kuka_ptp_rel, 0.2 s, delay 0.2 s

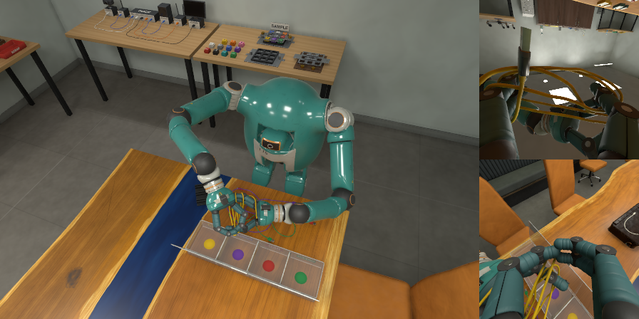R joints 109 44 -73 72 -80 47 -88, 663 38 1174, 50 61 -62, 78 -63 0, 0, tips 0 -7 130, 12 1 131, -12 2 131. L joints 53 27 -15 96 93 -41 -130, 578 -18 1131, 38 -92 7, 93 38 0, 98, tips 0 58 146, 12 -57 147, -12 -57 147. Torso joints 469. Base. Camera 1055 247 2017, -60 -28 -75, -37 93 -4

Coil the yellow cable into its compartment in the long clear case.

R: PTP_REL {A1 0.14, A2 -0.27, A3 -0.03, A4 -0.29, A5 0.03, A6 0.18, A7 -0.03}
L: PTP_REL {A1 -0.09, A2 0.05, A3 0.13, A4 0.02, A5 0.17, A6 -0.07, A7 -0.13}
L: GRIP(100.4)
L: SET_middle({middle_x 0.0, middle_y -1.4, middle_z -0.6})
SET_base({forward 0.8, left -32.2, turn_left 0.03})
